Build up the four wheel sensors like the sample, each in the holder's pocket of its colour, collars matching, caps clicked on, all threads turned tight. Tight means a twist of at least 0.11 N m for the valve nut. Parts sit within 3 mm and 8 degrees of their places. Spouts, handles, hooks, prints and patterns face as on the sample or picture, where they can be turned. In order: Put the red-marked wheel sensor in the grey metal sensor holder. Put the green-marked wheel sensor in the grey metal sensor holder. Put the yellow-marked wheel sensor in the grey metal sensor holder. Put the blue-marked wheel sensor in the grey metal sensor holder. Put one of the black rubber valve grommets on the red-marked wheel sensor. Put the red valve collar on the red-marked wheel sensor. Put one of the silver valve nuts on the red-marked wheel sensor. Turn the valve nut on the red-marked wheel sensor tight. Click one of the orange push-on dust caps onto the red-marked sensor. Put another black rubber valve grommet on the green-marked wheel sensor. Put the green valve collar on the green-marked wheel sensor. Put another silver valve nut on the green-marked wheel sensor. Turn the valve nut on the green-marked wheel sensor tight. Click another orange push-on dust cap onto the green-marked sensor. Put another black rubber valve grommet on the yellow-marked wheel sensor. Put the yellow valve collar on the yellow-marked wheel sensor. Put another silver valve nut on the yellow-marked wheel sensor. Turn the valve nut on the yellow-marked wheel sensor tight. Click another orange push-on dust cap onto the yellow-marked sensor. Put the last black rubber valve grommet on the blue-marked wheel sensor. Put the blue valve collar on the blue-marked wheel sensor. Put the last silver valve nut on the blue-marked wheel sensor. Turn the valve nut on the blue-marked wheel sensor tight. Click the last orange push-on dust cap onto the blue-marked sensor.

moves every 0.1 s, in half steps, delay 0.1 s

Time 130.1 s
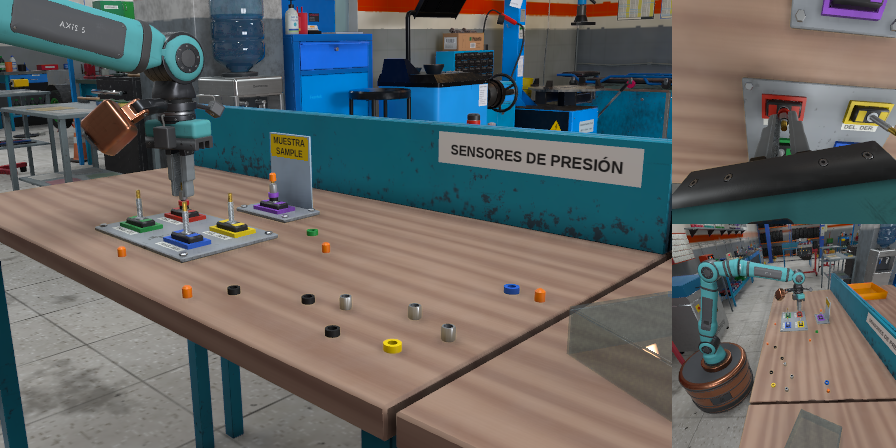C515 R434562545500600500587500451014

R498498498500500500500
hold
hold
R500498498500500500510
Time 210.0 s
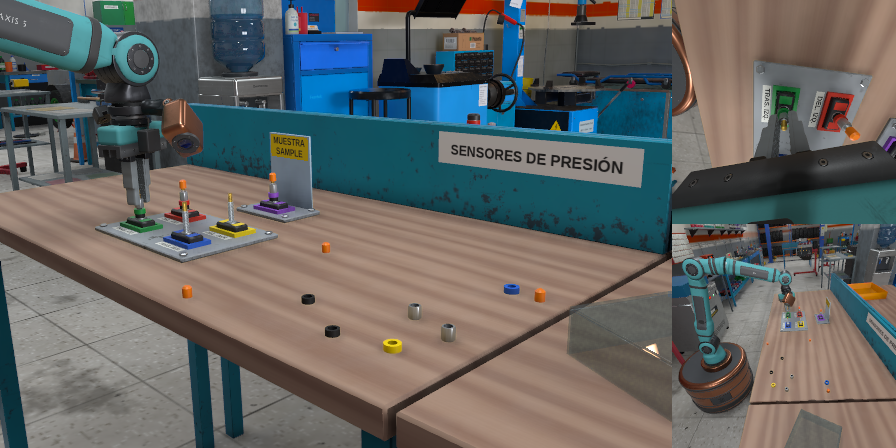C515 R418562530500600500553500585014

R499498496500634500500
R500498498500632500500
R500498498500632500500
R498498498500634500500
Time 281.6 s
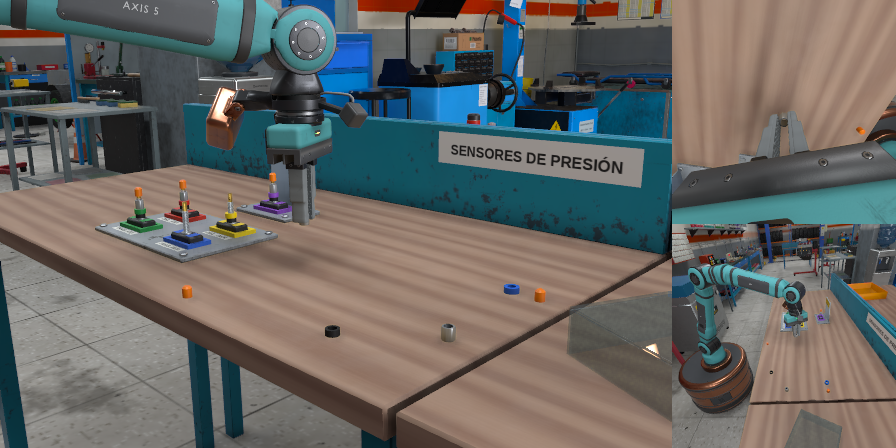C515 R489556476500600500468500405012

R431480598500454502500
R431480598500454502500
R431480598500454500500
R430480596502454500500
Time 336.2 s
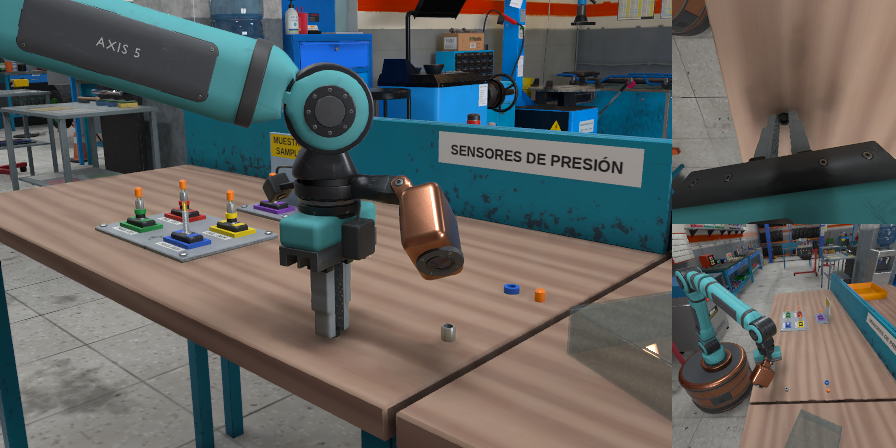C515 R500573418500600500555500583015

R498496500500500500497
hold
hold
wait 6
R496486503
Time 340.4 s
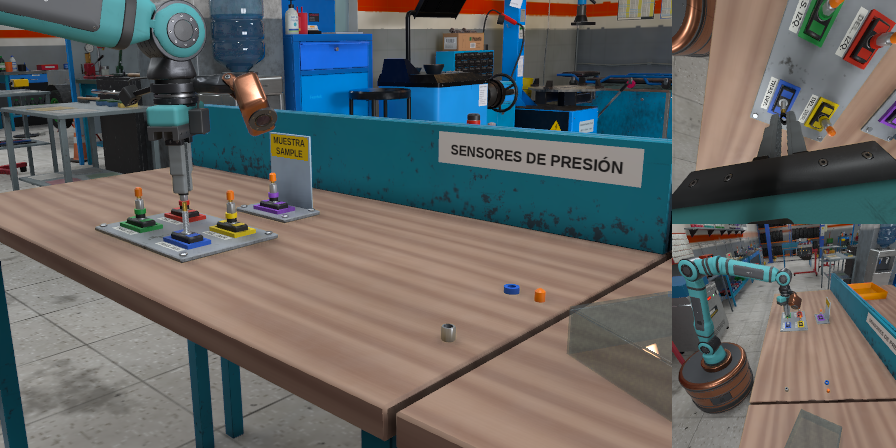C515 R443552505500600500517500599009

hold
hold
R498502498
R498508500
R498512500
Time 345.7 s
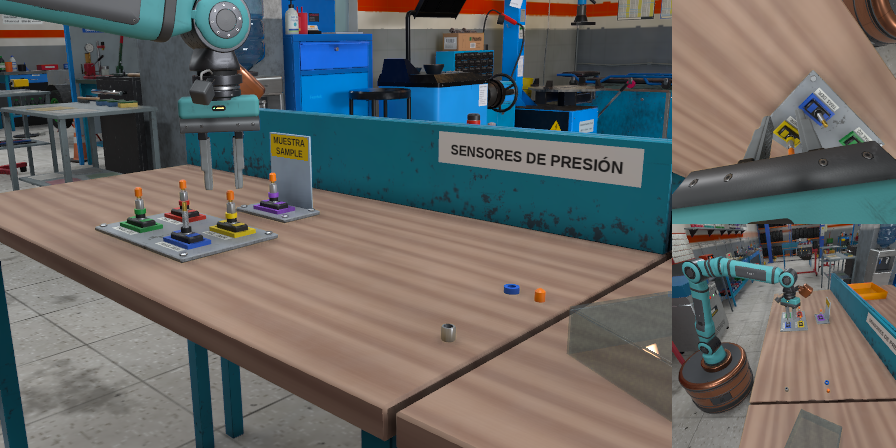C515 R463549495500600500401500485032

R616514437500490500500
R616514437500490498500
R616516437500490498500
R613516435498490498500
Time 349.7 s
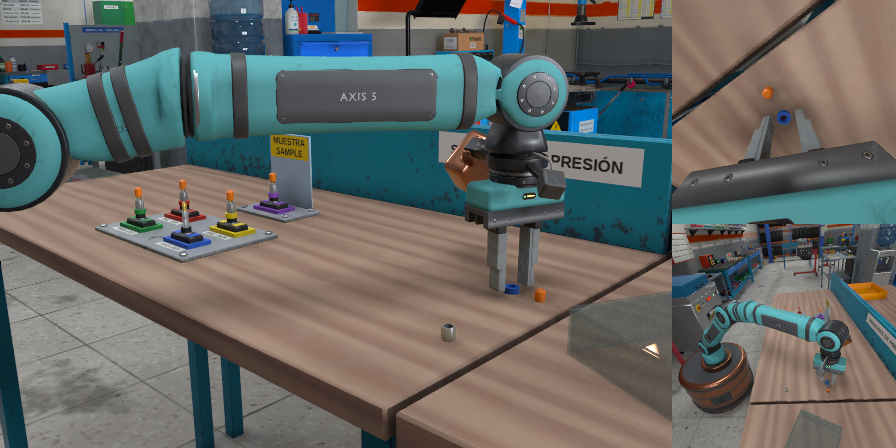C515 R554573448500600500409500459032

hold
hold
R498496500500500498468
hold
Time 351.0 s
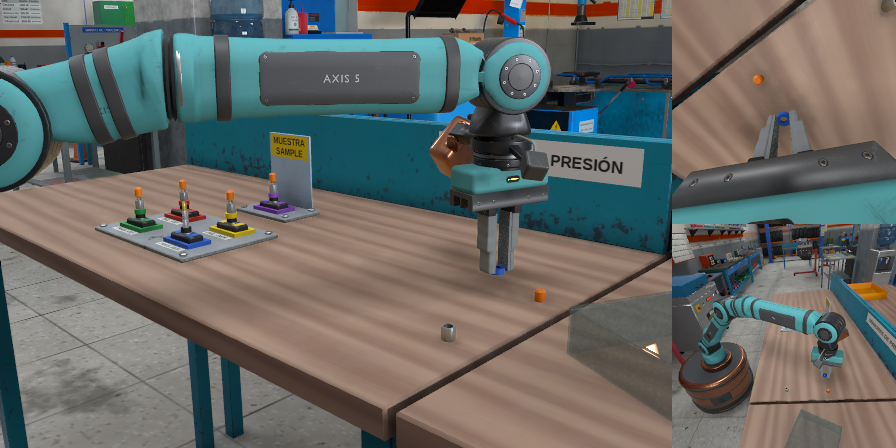C515 R548566451500600500410500457017

R381474564500486500500
R379478564500486502500
R377478565500486502500
R377480565500488502500
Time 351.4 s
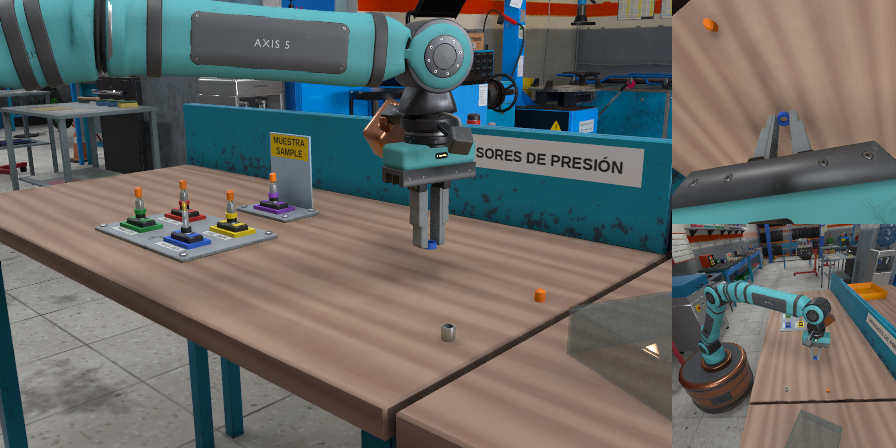C515 R531562460501600500413501451017

R379478564500488500500
R378478562500488500500
R378478562500488500500
R378480562500486502500
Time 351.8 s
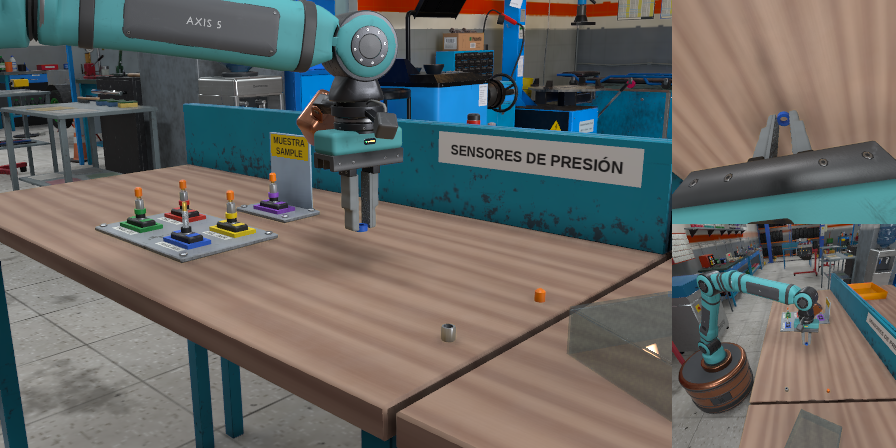C515 R509559471500600500417500444017

R379480564500486502500
R380478562500486502500
R378478562502488500500
R378478562502488500500
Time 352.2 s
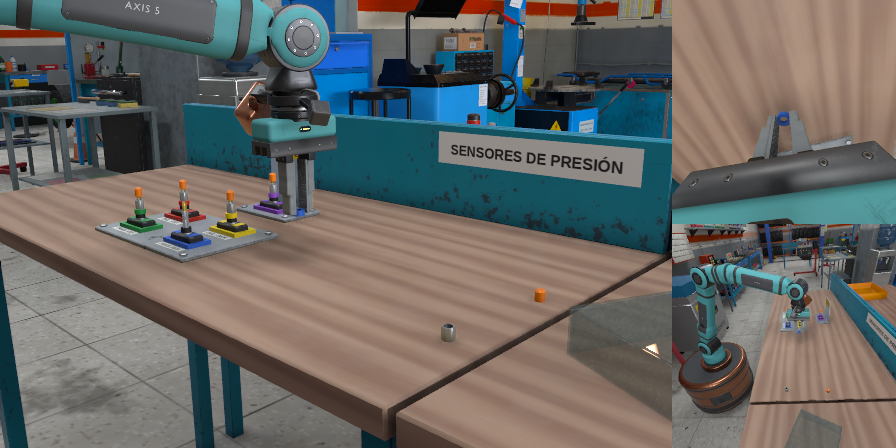C515 R485555483500600499423500436017

R378480562502488500500
R382480561500486502500
R388480558500488502500
R399482554500488502500
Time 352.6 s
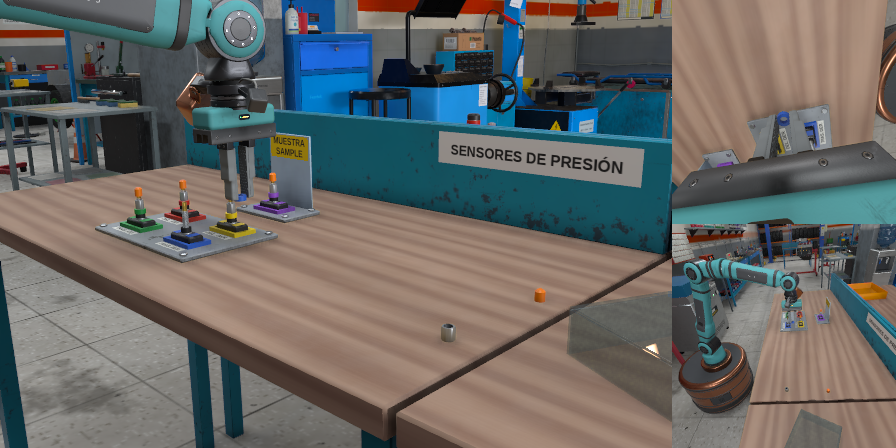C515 R466552493501600500427501432017

R413486545
R432494535500492502500
R448502525
R464508516502496500500
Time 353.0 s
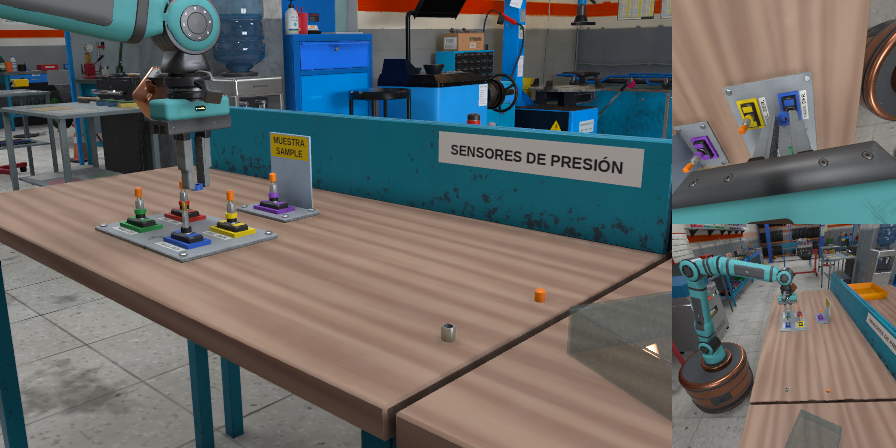C515 R447550503500600500432500427017

R479508508502498500500
R490508502
R496506501
hold
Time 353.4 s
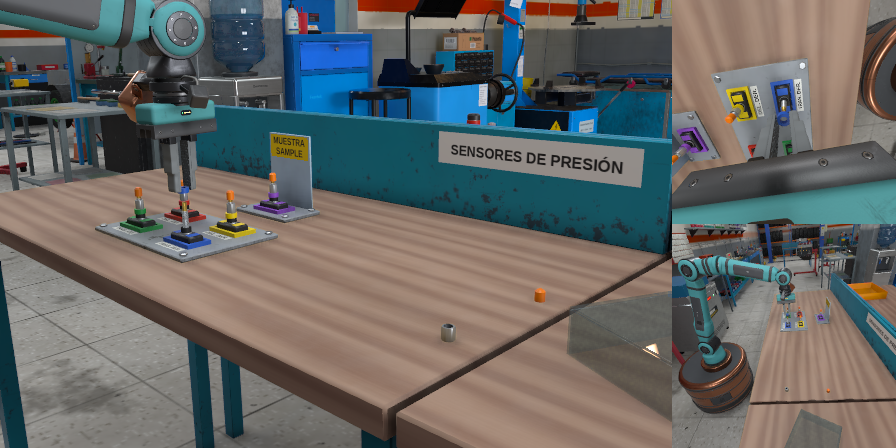C515 R443552505500600500434500425017

hold
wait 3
R501498496
R501498494
hold
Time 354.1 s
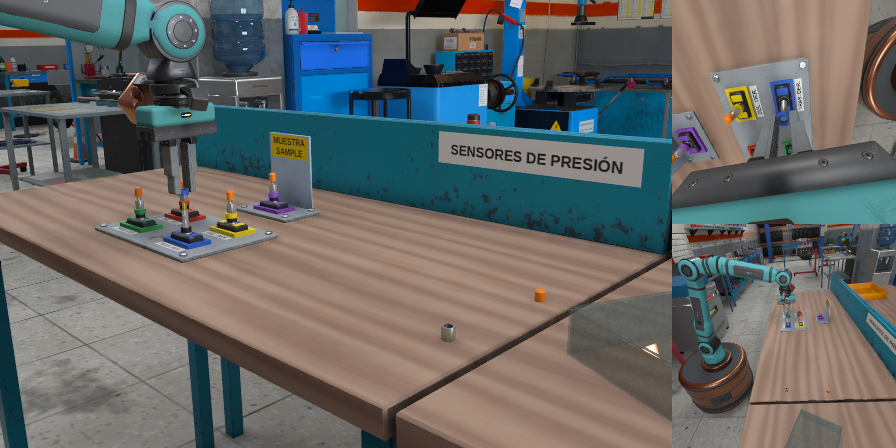C515 R443552505500600500434500425017

hold
hold
R500504498
R500512500
R500522500
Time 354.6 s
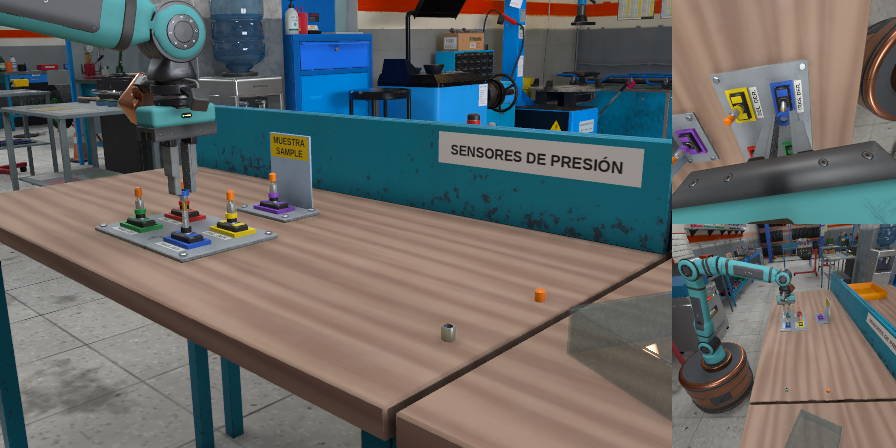C515 R443552505500600500434500425017

R498528498
R498534498
R498538498
R500538498
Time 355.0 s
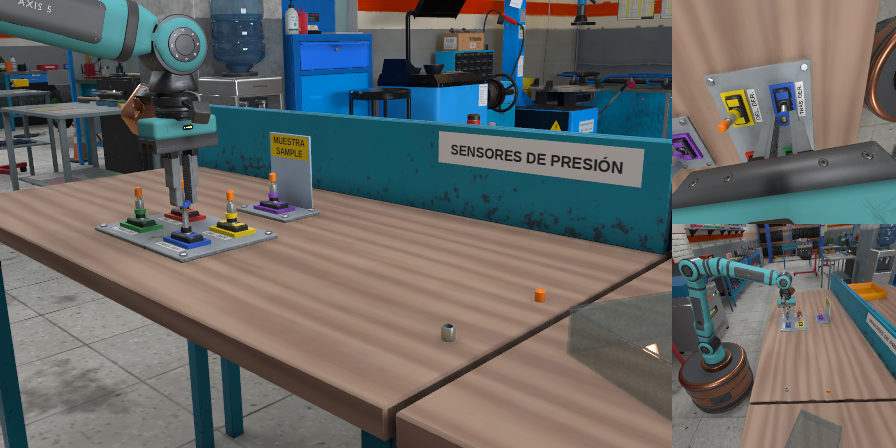C515 R443557505500600500434500425017

R500534498
R498526498
R498516498
R498508498
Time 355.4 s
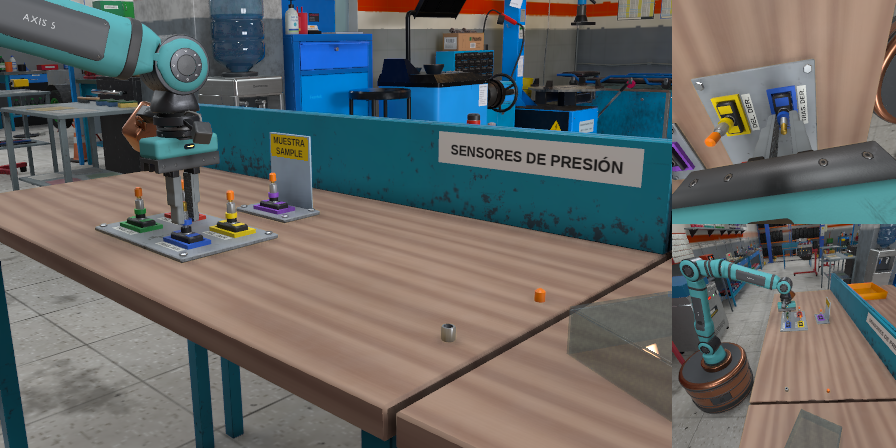C515 R443564505500600500434500425017

hold
hold
R500502498500500500513
hold
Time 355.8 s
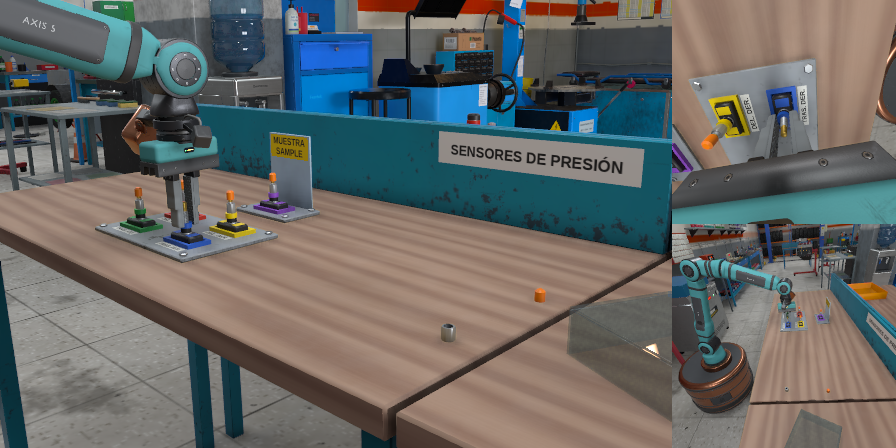C515 R443565505500600500434500425017

hold
hold
R497490496
R498478498
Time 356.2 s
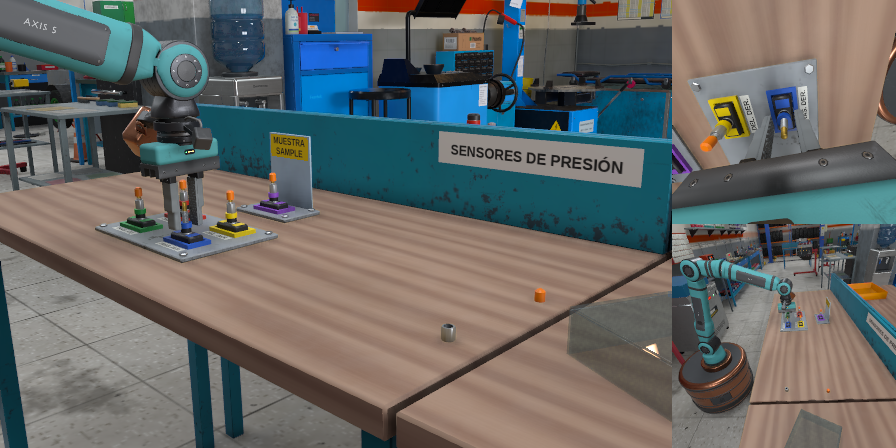C515 R443566505500600500434500425030

R501460496
R505442493500498500500
R518438478500494500500
R539448453500492500500
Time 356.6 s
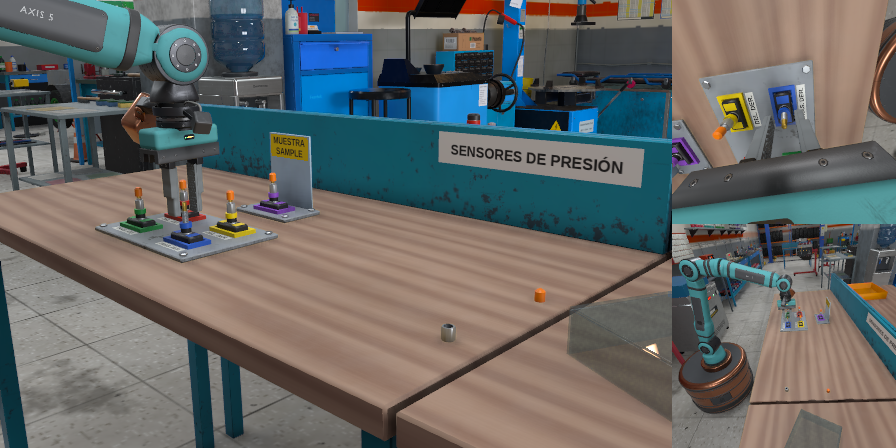C515 R444559504500600500434500425030

R563468430500490500500
R579488410500490500500
R588500402500488500500
R589506400498488500500
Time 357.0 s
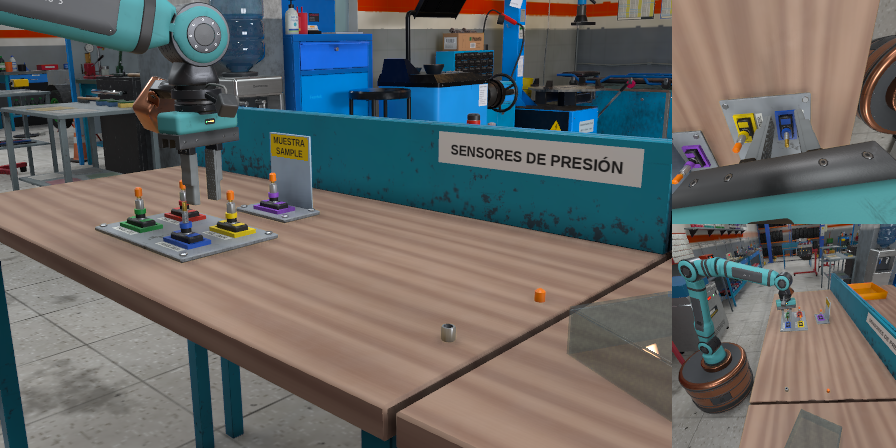C515 R455554492500600501439500421030

R591508399498488498500
R591510399498488498500
R589508398500488498500
R589510398500488500500
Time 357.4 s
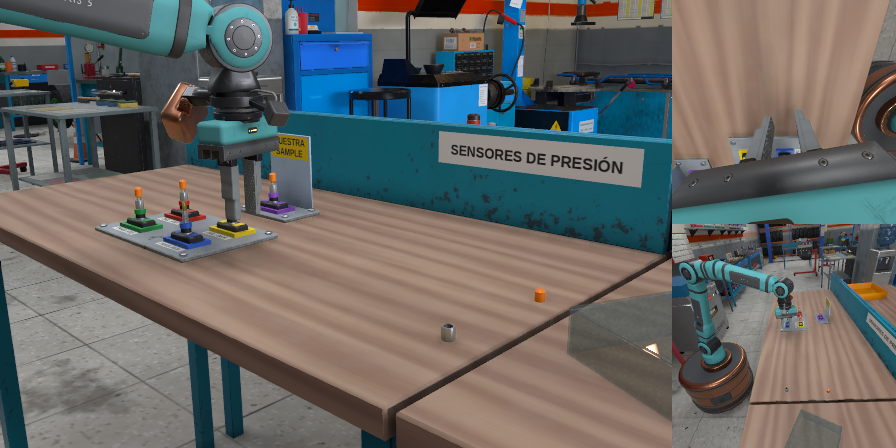C515 R471555475500600500445500416030

R589508400500488500500
R589510400498488498500
R590510402498488498500
R589508400498488498500
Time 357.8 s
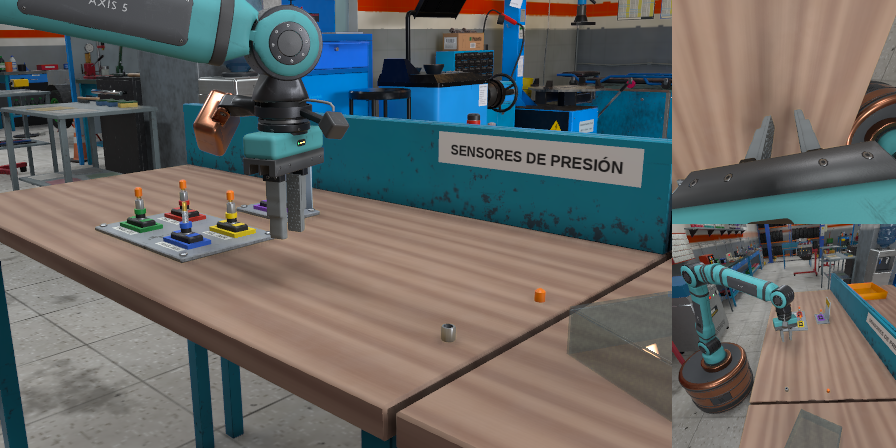C515 R488557457500600500452500412030

R590510402500488500500
R590508402500488498500
R590508402500488498500
R588508402498488498500
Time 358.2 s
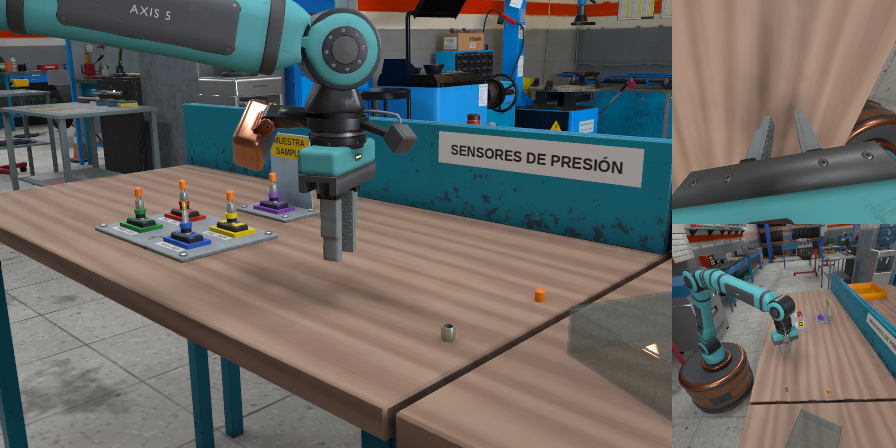C515 R504559440500600501459501409030

R586510402498488500500
R583508407498488500500
R575508417500490498500
R561508432500492498500
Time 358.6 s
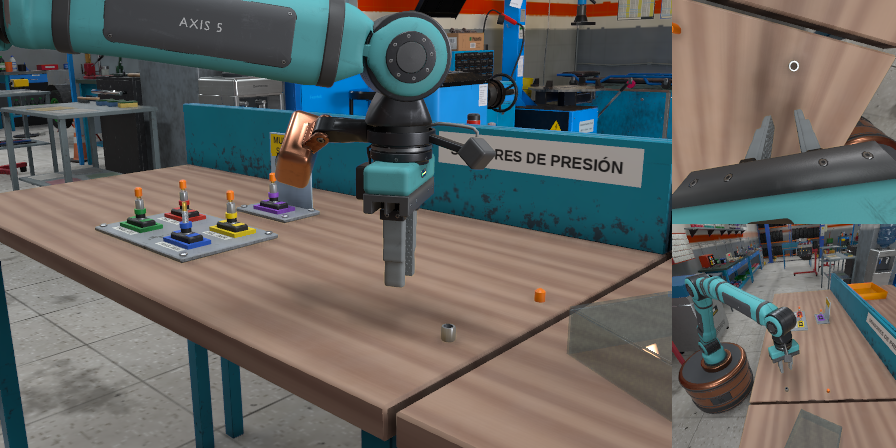C515 R520561423499600500466500406030

R546510447500494498500
R533512464
R521516475498496498500
R510514488
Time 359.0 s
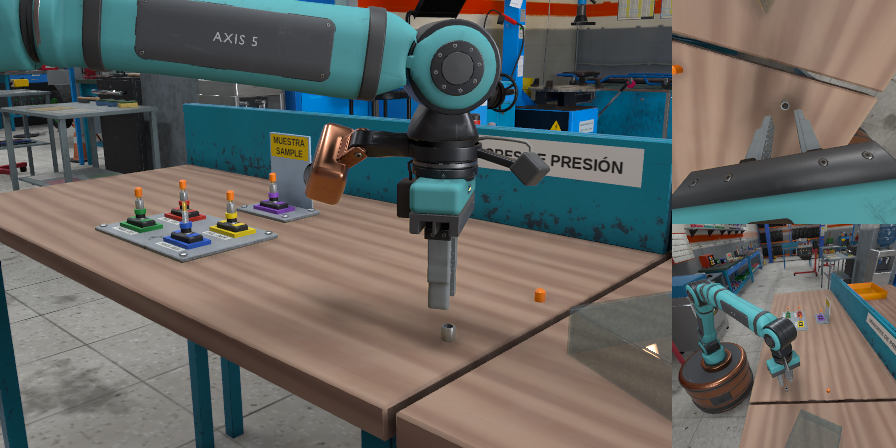C515 R529564414500600501469501405030

R503510495
R500504500500500500500
R498500500
hold
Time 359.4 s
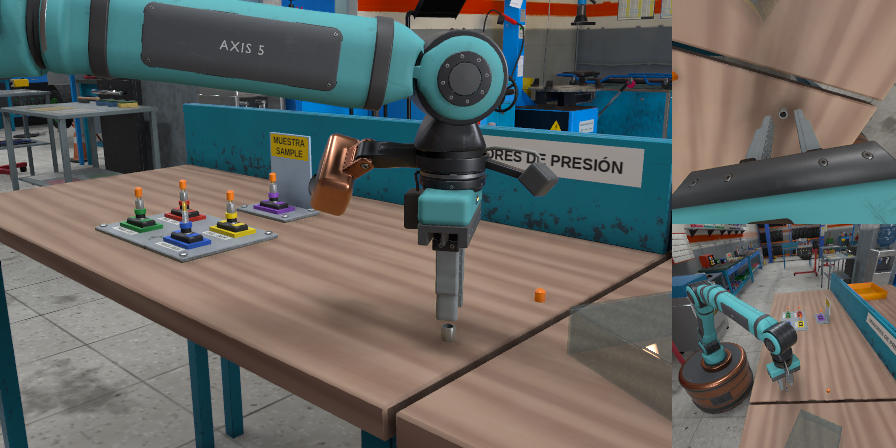C515 R530566413500600500470500405030

hold
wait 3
R497496505
hold
hold
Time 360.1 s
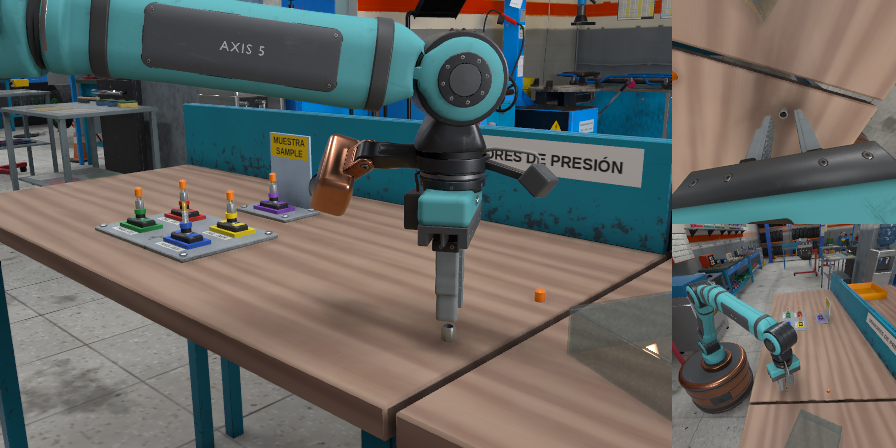C515 R530566413500600500470500405030

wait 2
R496498501500504500500
R496498501500508500500
R496498501500512500500
R498498500500516500500
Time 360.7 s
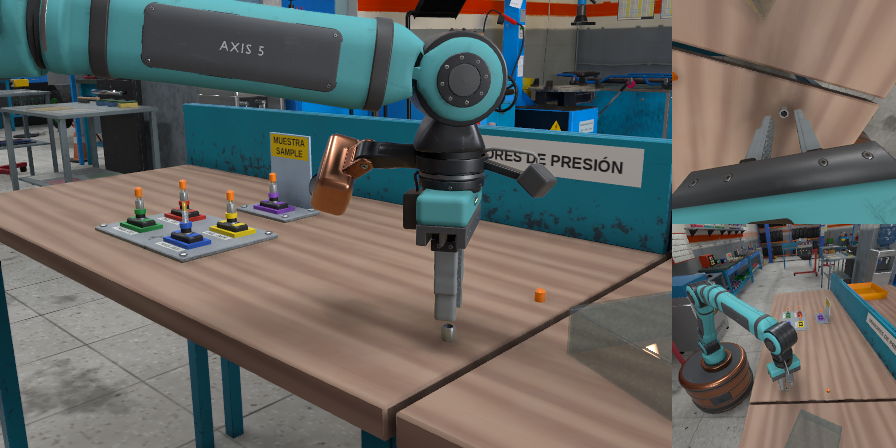C515 R529566413500600500468500405030

R498498500500516500500
R498498500500518500500
R498496502500518500500
R498496502500518498500
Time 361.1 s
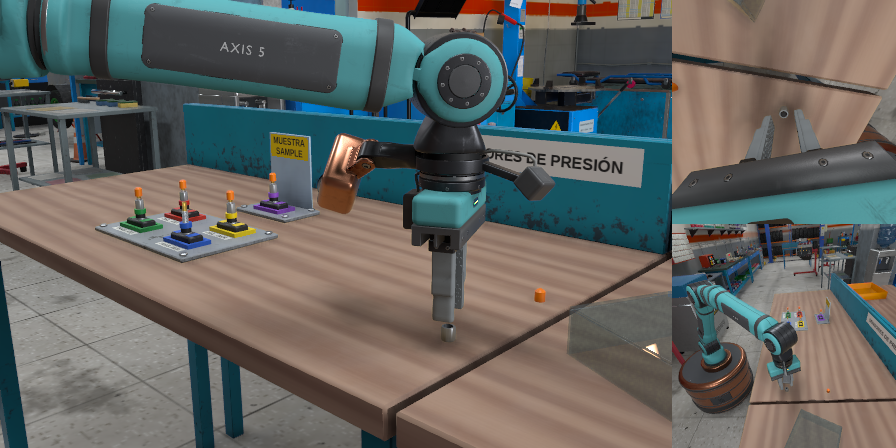C515 R530566413499600500459500409030

R498498502500516498500
R498498500500516500500
R498498500500516500500
R498498500500516500500
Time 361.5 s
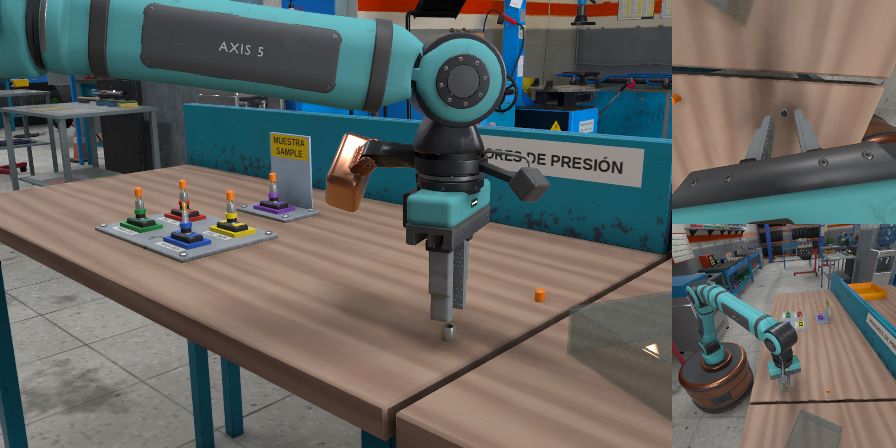C515 R530567413500600500449500414030

R496498501500518500500
R496498501500518500500
R498498500500518500500
R498498500500516500500
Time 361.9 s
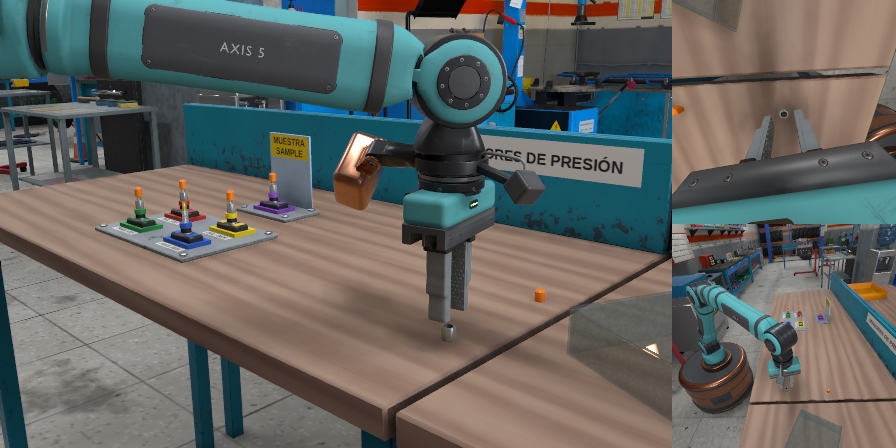C515 R529567413500600500440500420030

R498498500500516500500
R498498500500516500500
R498498502500516498500
R498498502500518498500
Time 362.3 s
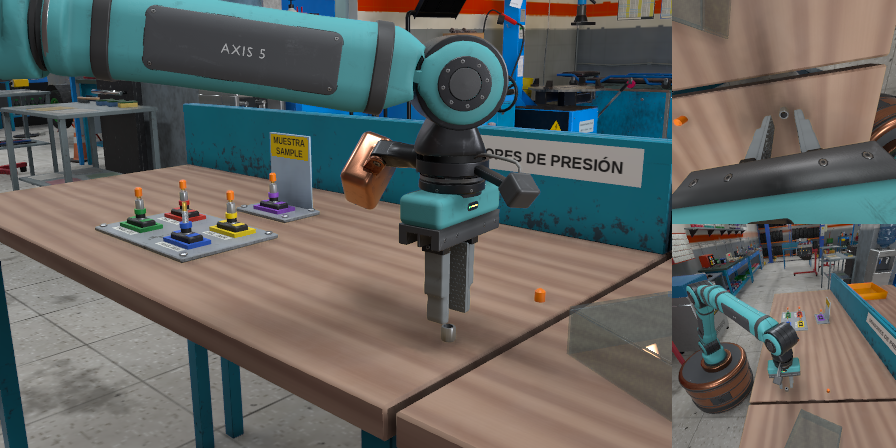C515 R530567413499600500433500426030

R496498503500518500500
R496498501500518500500
R498500500500516500500
R498498500500516500500
